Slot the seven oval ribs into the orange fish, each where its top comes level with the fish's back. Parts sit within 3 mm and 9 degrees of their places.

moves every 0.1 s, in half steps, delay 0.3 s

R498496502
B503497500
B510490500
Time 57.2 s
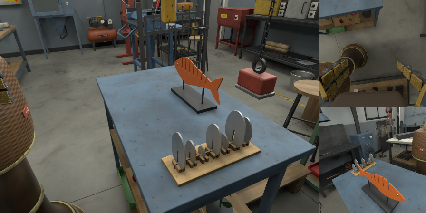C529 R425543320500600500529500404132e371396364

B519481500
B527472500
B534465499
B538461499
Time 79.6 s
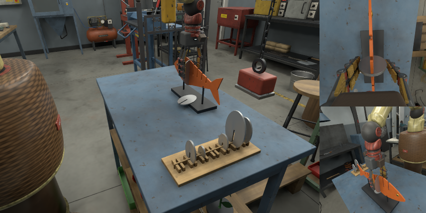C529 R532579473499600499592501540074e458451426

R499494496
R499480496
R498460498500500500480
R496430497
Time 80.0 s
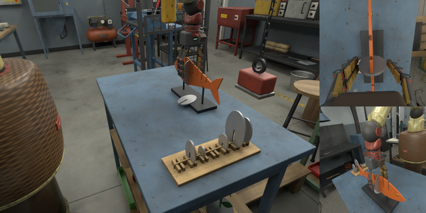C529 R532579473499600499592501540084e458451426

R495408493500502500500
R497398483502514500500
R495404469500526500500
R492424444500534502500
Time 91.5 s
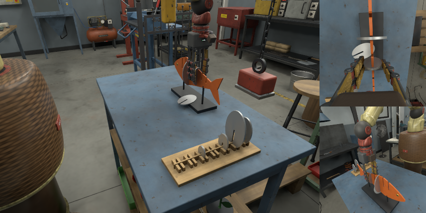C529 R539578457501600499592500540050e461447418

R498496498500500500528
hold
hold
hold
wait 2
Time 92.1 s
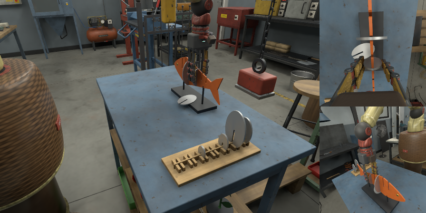C529 R539578457501600499592500540050e461448418

hold
hold
hold
hold
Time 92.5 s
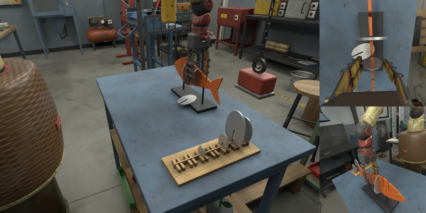C529 R539578457501600499592500540067e461448418

R499488496
R499472496
R495450495502502500500
R489434494502504500500
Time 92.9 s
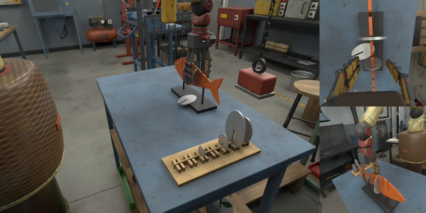C529 R539578457501600499592500540079e461448418

R479434489502512500500
R470446483504524501500
R463460478508534499500
R459468477508536499500
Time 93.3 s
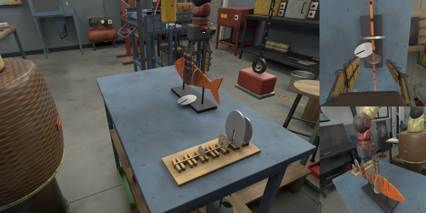C529 R538568457501600500593499538079e458442416

R453480475508536499500
R451492476508536499500
R455508477508536501500
R464524484508536501500
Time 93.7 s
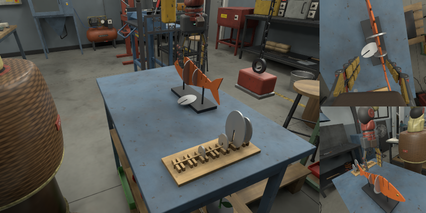C529 R530561453503600504599497515079e452431412

R477542492506536499500
R490550500508536499500
R499552504508536499500
R505550505508536499500
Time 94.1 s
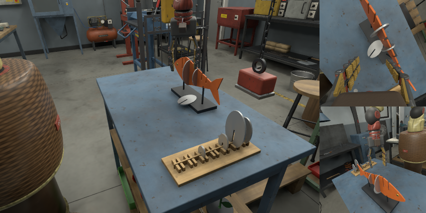C529 R521564449505599509599496488079e447425408

R507548507509536497500
R509548507509536497500
R511548508509536497500
R511548508509536497500
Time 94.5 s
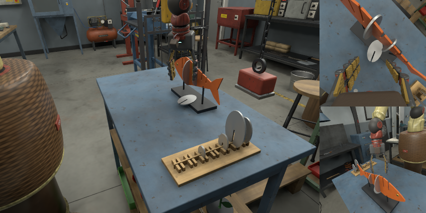C529 R522576451508599513592497461079e450430410

R511548510509532497500
R511550510506526499500
R511546508504518499500
R509534505
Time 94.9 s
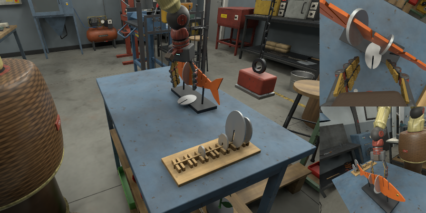C529 R524587453514598515579499438079e453437412

R504520503
R500506500
hold
hold
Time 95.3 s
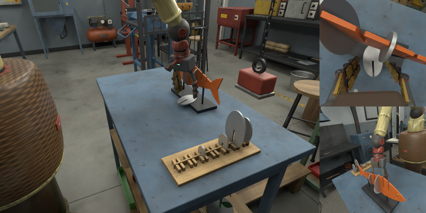C529 R527597455516597516572500430079e457445414

R500506498
R502516500
R504520503502498498500
R504516503
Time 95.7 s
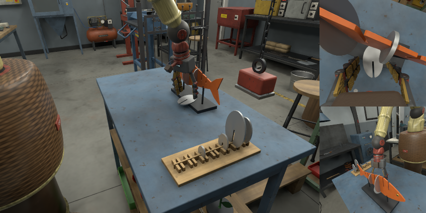C529 R527597455516597516572500430079e457446415

R502512500
R500508498
R498504498
hold
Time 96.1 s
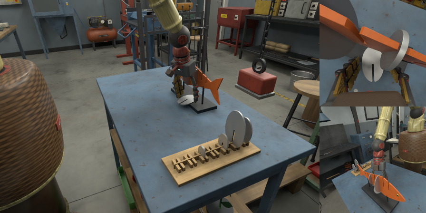C529 R528602456517597517572500431079e459450415

hold
R498498498500500502476
hold
hold
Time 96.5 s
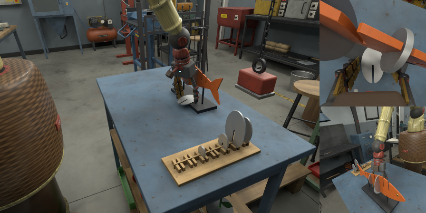C529 R528603456517597517572500431079e459451416

hold
R496498499502500500500
hold
hold
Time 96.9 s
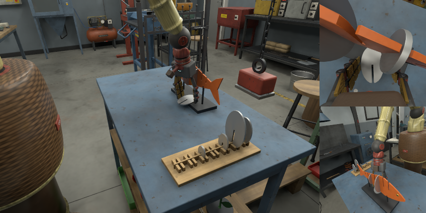C529 R528603456517597516572499431072e459451416

hold
hold
hold
R495492495
